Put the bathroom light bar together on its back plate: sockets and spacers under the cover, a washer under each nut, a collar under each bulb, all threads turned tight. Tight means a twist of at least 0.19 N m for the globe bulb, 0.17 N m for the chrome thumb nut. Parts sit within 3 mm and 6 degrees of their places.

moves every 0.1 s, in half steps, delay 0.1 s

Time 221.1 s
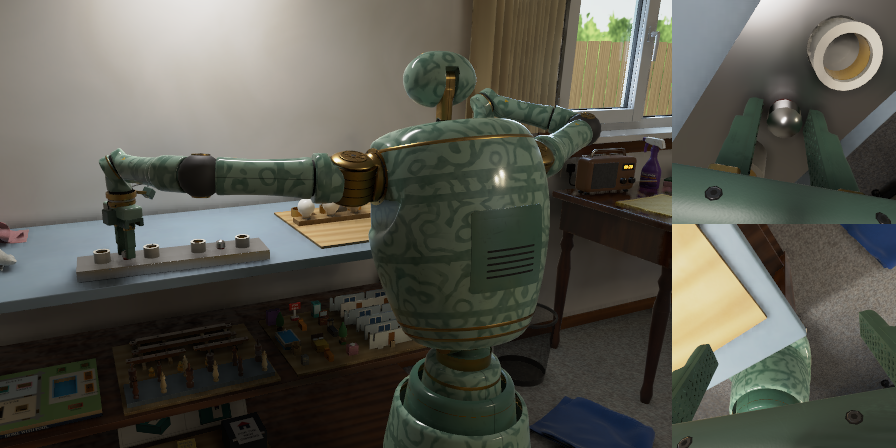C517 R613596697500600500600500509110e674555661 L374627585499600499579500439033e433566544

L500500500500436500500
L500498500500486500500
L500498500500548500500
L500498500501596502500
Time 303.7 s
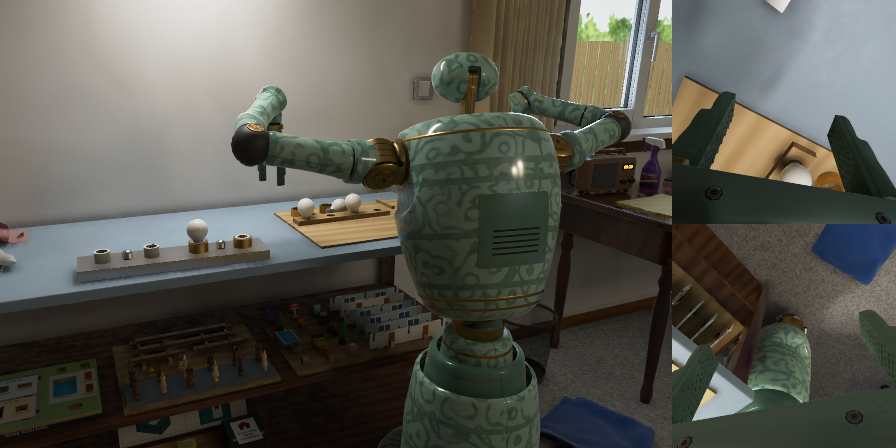C517 R649596726500600500600500495110e705555682 L457593646500600499431500572073e455555575

L530500528499478498500e492494530
L530500528499480498500e503458522
L533498532502478499500e510436520
L550496552502464499500
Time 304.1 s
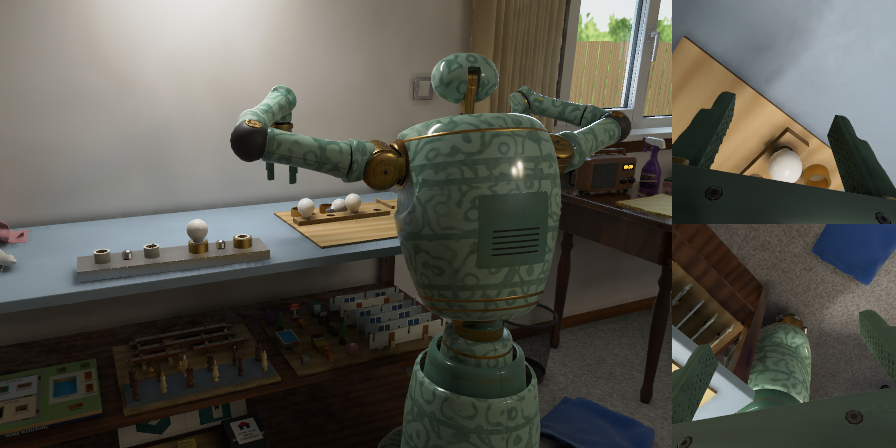C517 R649596726500600500600500495110e705556682 L463593652500600499420501560073e453554582

L572498576502448499500
L587500590500440500500e537394599
L590500593502438499500e546412607
L589498590504438499500e554428605
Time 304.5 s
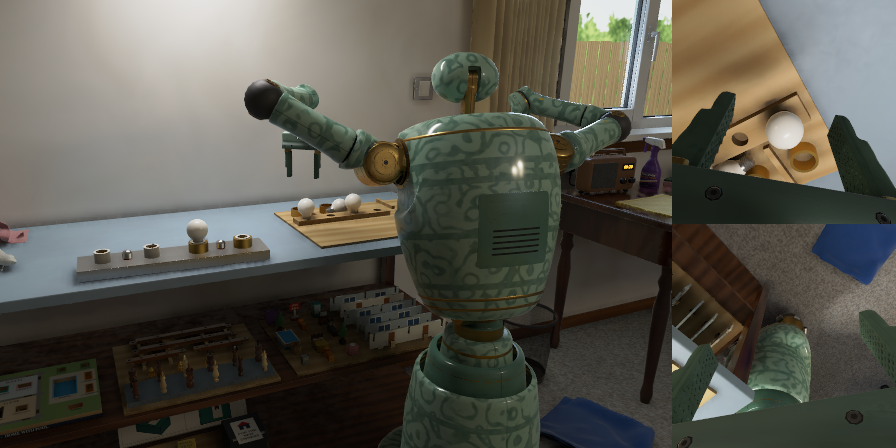C517 R649596726500600500600500495110e705555682 L479593669499600499403500523073e459532597

L586498588502436499500e549456604
L586498588502436499500e540486607
L586500588502438499500e536502602
L583504585504442499500e539510599
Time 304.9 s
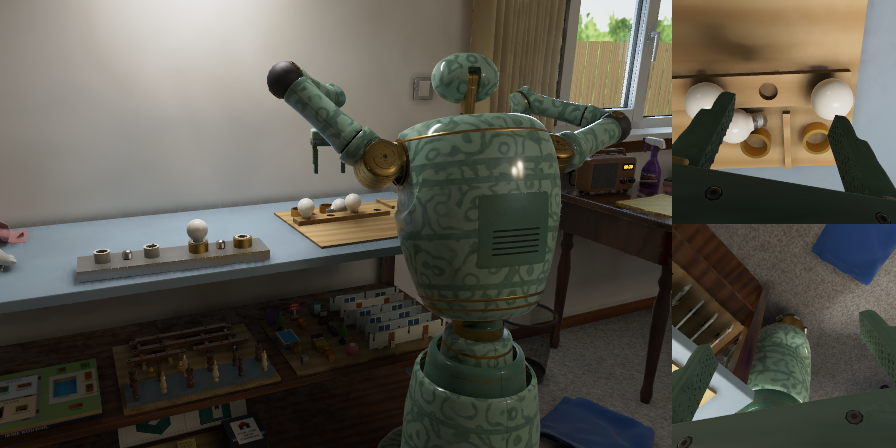C517 R649596726500600500600500495110e705556682 L498593688499600499403499477073e470521621

L576514577502448499500e529530592
L556542560502462499500e508556579
L536572541502476499500e491576564
L520574523504486499500e485574545
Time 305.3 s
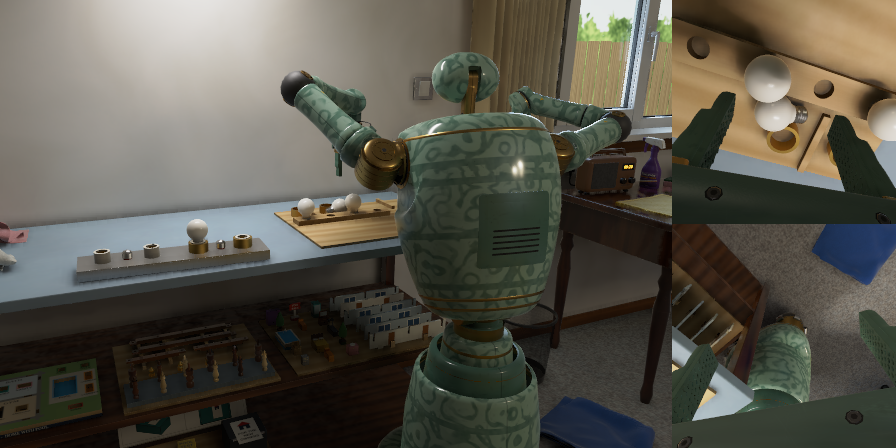C517 R650596726500600500600500495110e705555682 L512600703500600499416499446073e476528641

L507558508e481558521
L501534502503500501500e488534510
L498514501
hold
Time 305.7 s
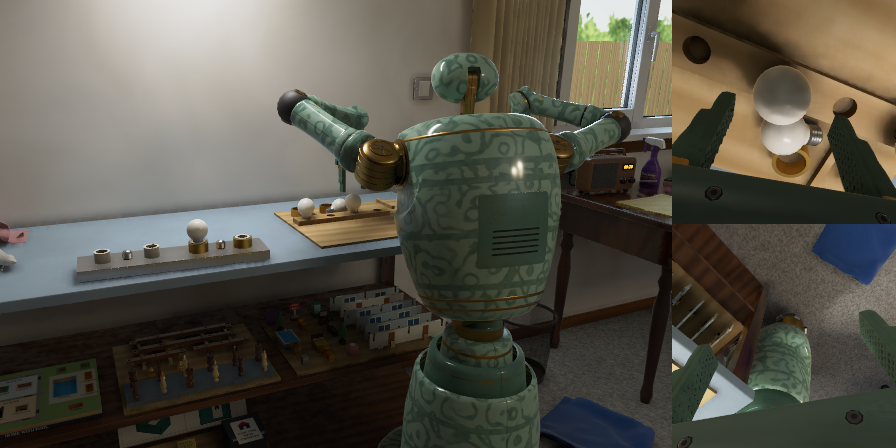C517 R649596726500600500600500495110e705556682 L514611705500600499418499443073e473540647

L499500498
hold
hold
L499510498503500495500
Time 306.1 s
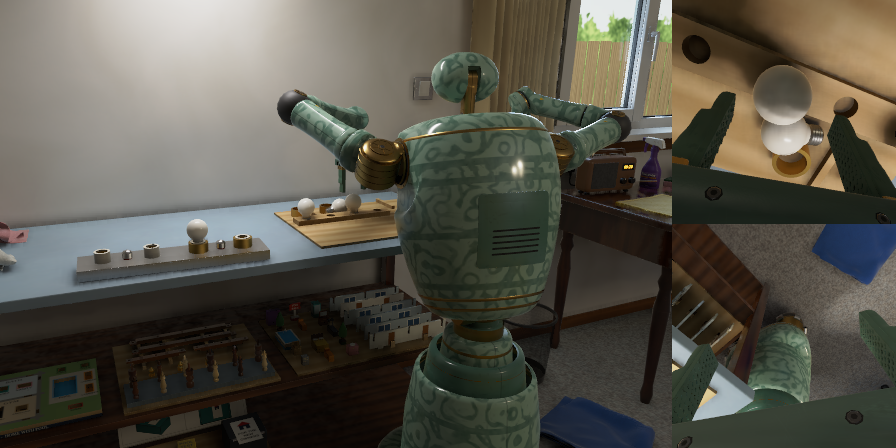C517 R649596726500600500600500495110e705555682 L514611705500600500418500443073e473541648

L500522500507500489500
L503536501512500484500
L503544501516500478500
L502542499512500484500
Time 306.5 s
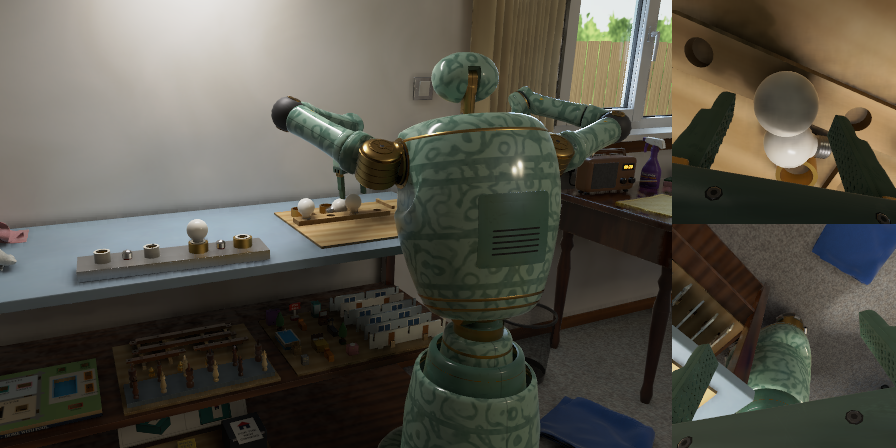C517 R649596726500600500600500495110e705555682 L514616705507600504418508443073e469545645

L500530500506500492500
L502518499e494520500
L502508499502500499500
hold
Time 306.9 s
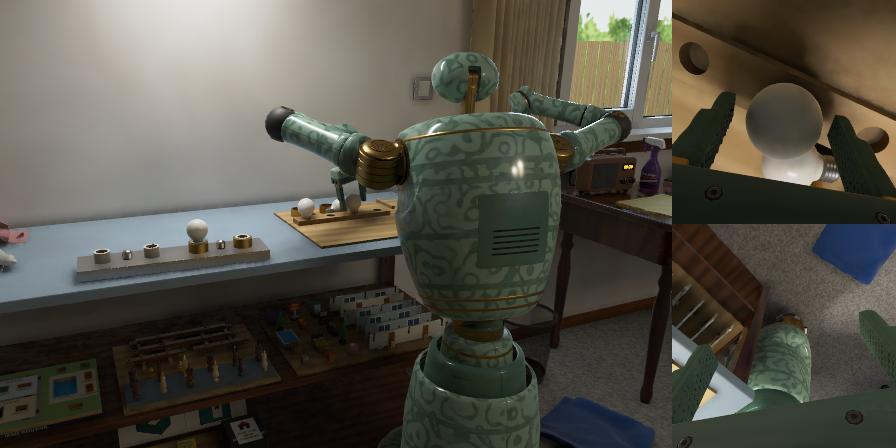C517 R649596726500600500600500495110e705555682 L515623705515598510419518444073e465551643

hold
L500498500500500500460
L500500500500500500460
L499500498500500500460
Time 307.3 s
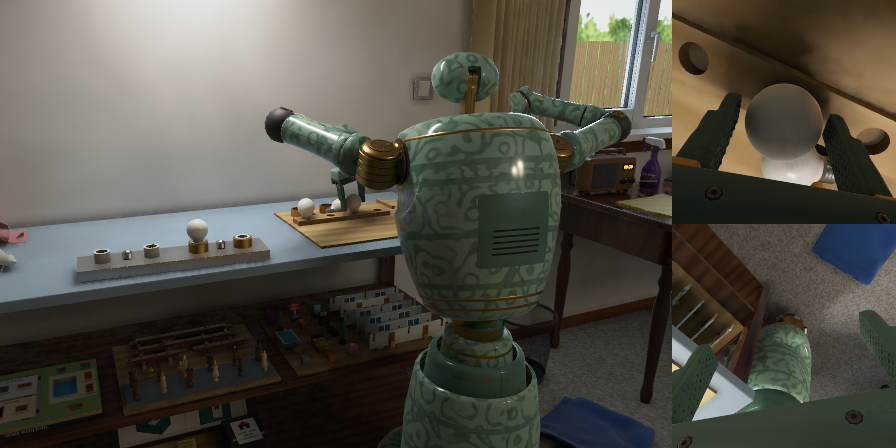C517 R649596726500600500600500495110e705555682 L515623705515598510419518444052e465552643

L499500498500500500490
L499500498500500500490
L499500498500500500490
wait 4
L499482498
L497464497
